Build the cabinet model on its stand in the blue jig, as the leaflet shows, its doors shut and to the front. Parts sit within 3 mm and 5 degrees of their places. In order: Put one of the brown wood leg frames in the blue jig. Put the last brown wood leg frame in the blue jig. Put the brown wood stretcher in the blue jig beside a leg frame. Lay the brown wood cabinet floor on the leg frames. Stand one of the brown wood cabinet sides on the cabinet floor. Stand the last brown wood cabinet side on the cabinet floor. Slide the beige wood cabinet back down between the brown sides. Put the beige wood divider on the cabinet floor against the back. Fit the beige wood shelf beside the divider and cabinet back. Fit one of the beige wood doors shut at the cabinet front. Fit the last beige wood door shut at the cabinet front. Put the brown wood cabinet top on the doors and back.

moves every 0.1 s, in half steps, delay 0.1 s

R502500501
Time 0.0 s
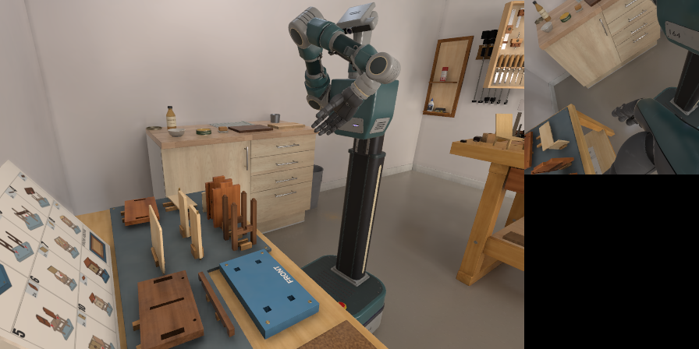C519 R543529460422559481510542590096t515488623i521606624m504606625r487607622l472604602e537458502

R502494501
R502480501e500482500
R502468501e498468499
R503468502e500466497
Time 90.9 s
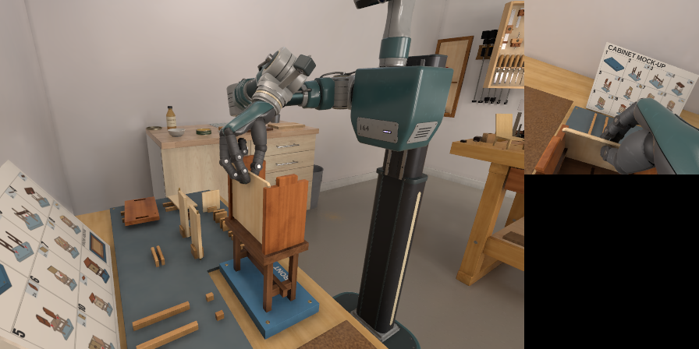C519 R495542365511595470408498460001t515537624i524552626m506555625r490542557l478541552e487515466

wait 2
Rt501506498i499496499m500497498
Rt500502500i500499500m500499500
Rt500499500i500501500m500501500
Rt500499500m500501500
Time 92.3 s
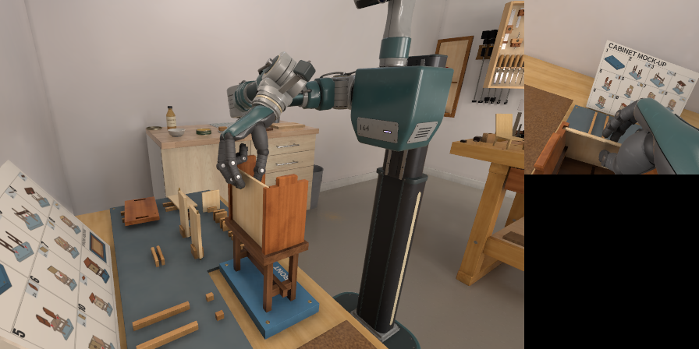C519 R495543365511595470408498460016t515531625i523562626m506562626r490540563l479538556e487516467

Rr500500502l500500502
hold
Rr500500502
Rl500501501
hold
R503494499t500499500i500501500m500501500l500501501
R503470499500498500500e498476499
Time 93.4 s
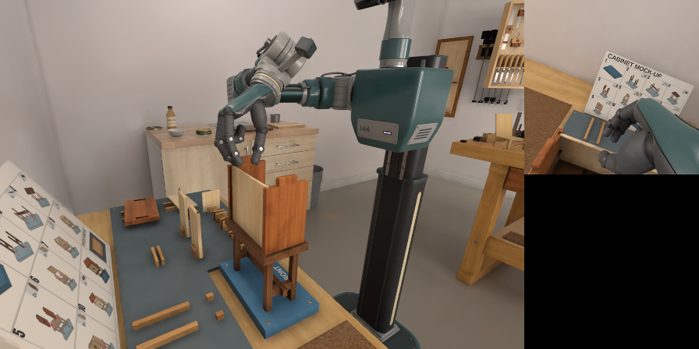C519 R494532369509595472412494453018t515530625i523563625m506563626r490540566l478539559e486510469

R478476575505470522500
R478494575506472525500e493498594
R478502571506472525500e498502592
R480508568506472525500e504506591
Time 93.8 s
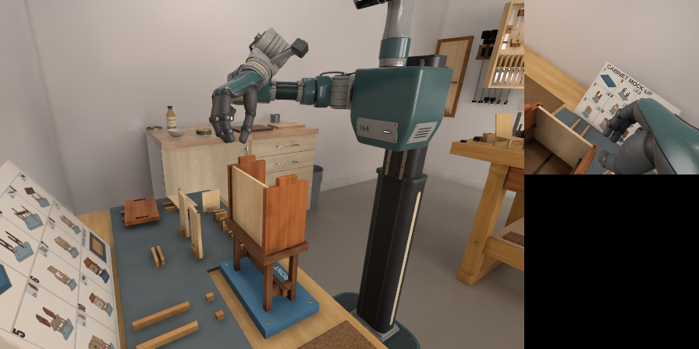C519 R488527386498597476427482434018t515530625i523563625m506563626r490540566l478539559e484507487

R481512566506474525500
R481514566506474525500
R482518564509474524500
R482522564511474525500
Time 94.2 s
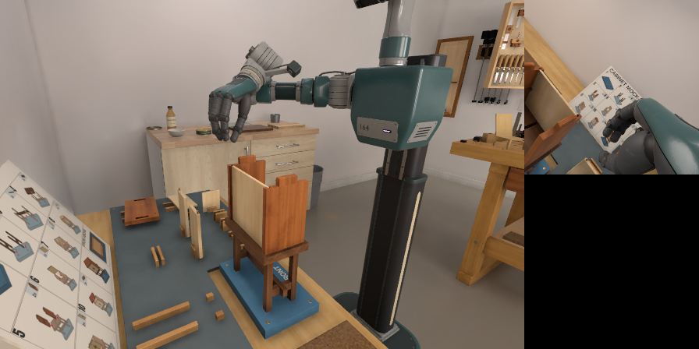C519 R482530400484596479446473420018t515530625i523563625m506563626r490540566l478539559e485509507

R483524562511472525500
R481526563510472522500
R481528563514472520500
R482532564515472518500
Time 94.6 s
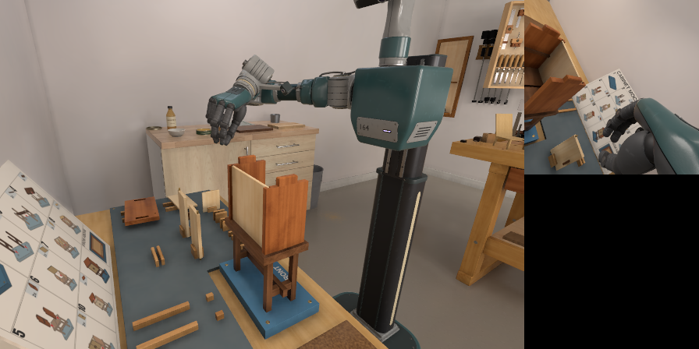C519 R477536415471594482469472409018t515530625i523563625m506563626r490540566l478539559e491511525

R482536564515470518500
R480538565516470517500
R480542565516470512500
R480546565517468510500
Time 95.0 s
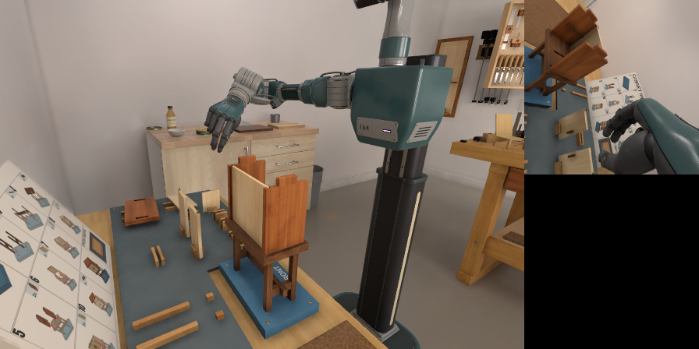C519 R472544429462591485493481402018t515530625i523563625m506563626r490540566l478539559e499511539

R477548565516466508500
R477554565516466505500
R479558566514464504500
R480564565512464503500
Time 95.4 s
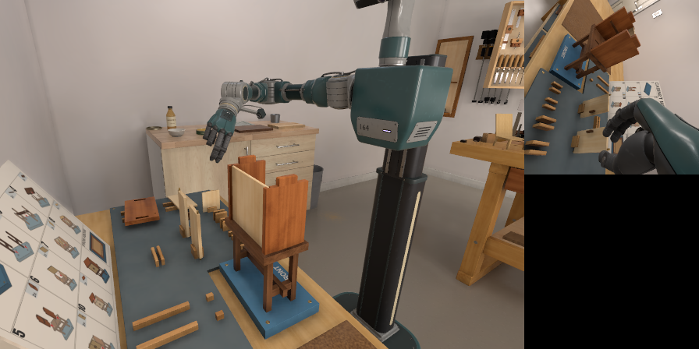C519 R467555444462591486519493402018t515530625i523563625m506563626r490540566l478539559e507511548

R479570562512464500500
R481576559510464499500
R483578551505468499500
R492566533502476501500
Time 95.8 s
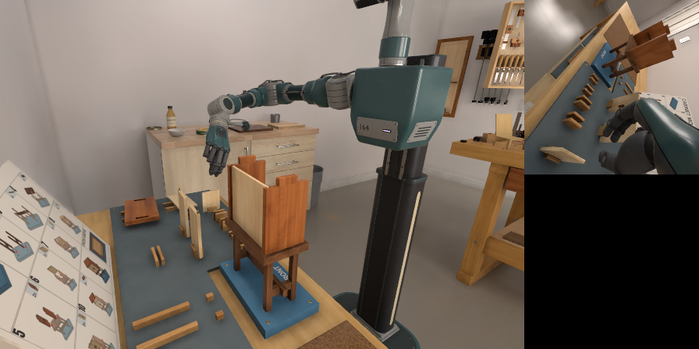C519 R462571457466592483544499410018t515530625i523563625m506563626r490540566l478539559e510513552

R498548515501486503500e492504493
R501524503502494501500
R501504498502498501500
hold
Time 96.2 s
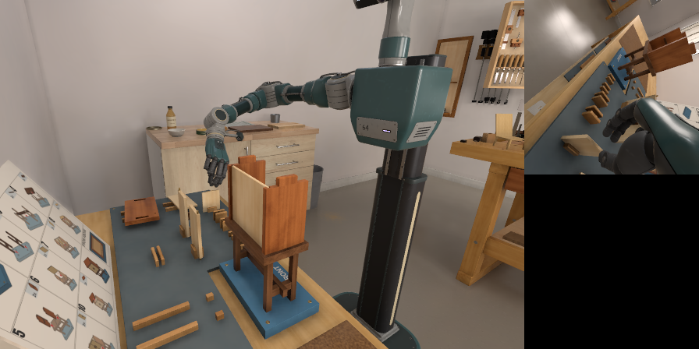C519 R460580461467592480552500415018t515530625i523563625m506563626r490540566l478539559e509514551

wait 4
R503498499
hold
hold
R503518499
R503538499
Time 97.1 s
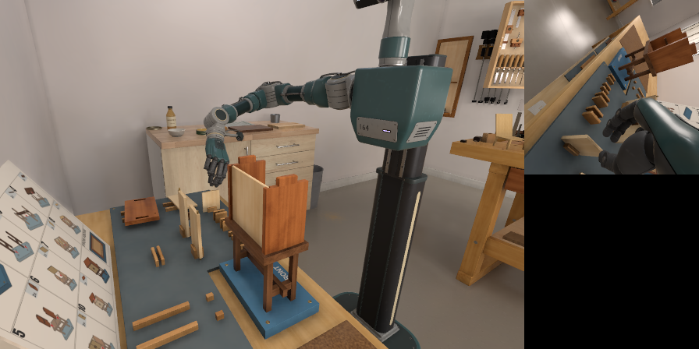C519 R461580461467592480552500415018t515530625i523563625m506563626r490540566l478539559e509514550

R503544499
R503538499
R503522499502500501500
hold
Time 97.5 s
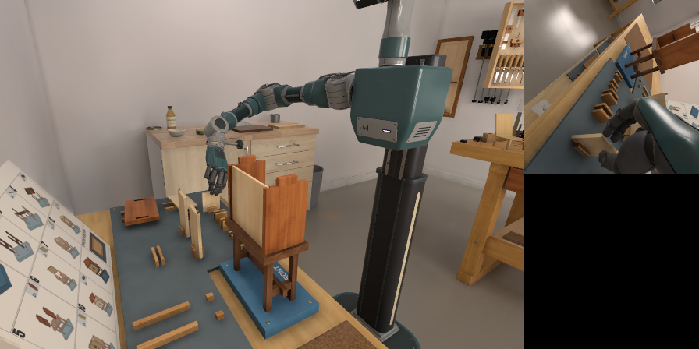C519 R460589461467592480552500415018t515530625i523563625m506563626r490540566l478539559e508516549

R503500499
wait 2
R503498499
Rt500506500i500496500m500494500
hold
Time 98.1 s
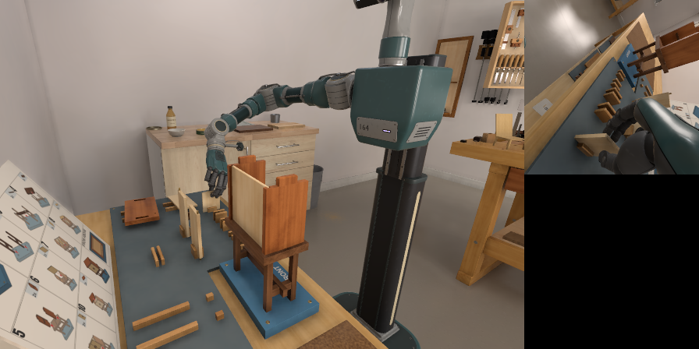C519 R461590461467593481552501415018t515530625i523563625m506563626r490540566l478539559e508516549

Rt500506500i500496500m500494500
Rt500506499i500495500m500494499
Rt500505500m500494500
Rt500503500i500495500m500497500
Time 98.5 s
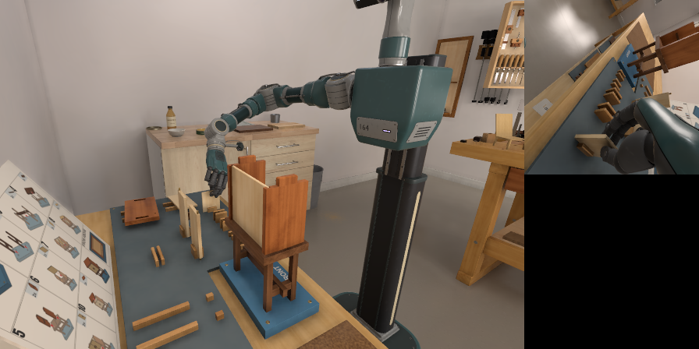C519 R461590461467593481552501415004t515537625i524557625m507556626r490540566l478539559e508516549

Rt500500499i500495500m500500499
Rt500504499i500499500m500497499
Rt501509498i499498499m499495498r500500499l501500499
Rt501512497m499494498r500500497l501500497
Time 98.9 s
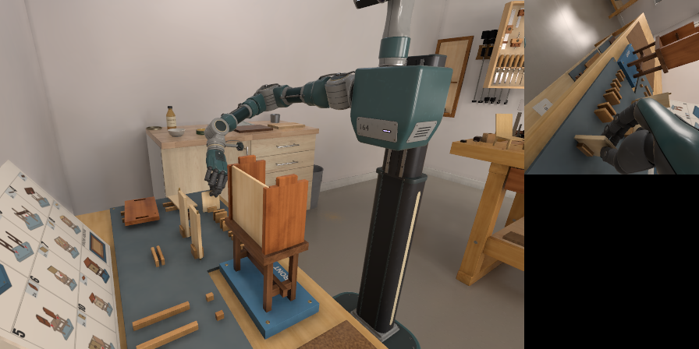C519 R460590461467593481552501415003t515536625i524555626m507555626r490540566l478539559e508516549

R503484499i499497499
R503458499t501510497r500500497
R512436491t501509497i499496498r500500497l500500498
R528422477l500500498
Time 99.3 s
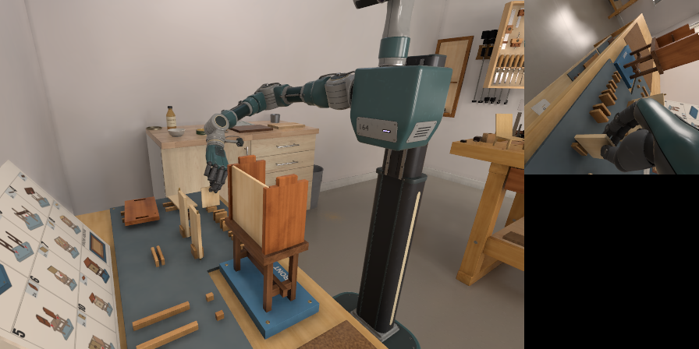C519 R461584461467592481552501415002t515538625i523556626m506554626r490540563l479539556e508515550

R543426463r500500497l500501498
R557436448
R568450438r500501498l500501498
R571456433499500497500
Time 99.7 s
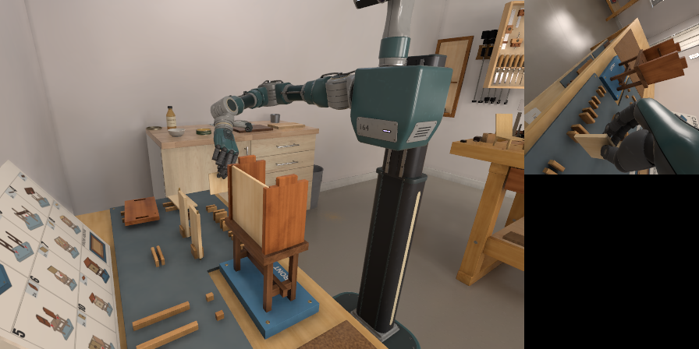C519 R471569452467592481552501415002t515538625i523556625m506554626r491540560l479540554e509513551

R569462432e475492476
R570466430r499501498l500501499e470492468
R570468427e465498460
R571470426e462506451
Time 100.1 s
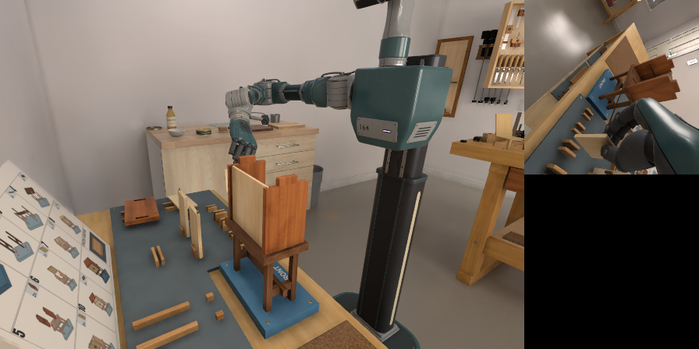C519 R486561437468593481552501415002t515538625i523556625m506554626r490542558l478541552e504512545

R569472425e458500442
R567474424e457498432
R566474421
R565476420
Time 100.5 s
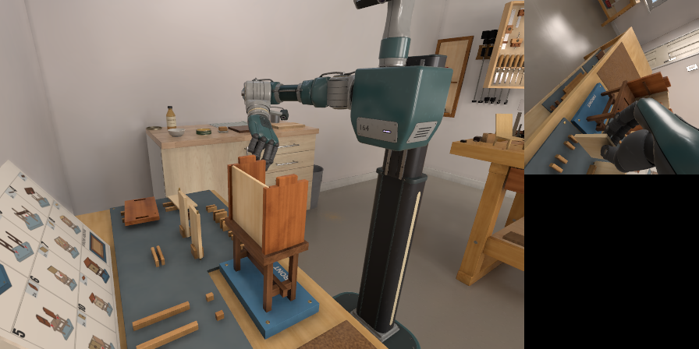C519 R500555420468593481552501415002t515538625i523556625m506554626r490542557l478541552e494512531

R561478418t500509498r500501500
R560478417497500501500
R556480415e476488397
R551482412
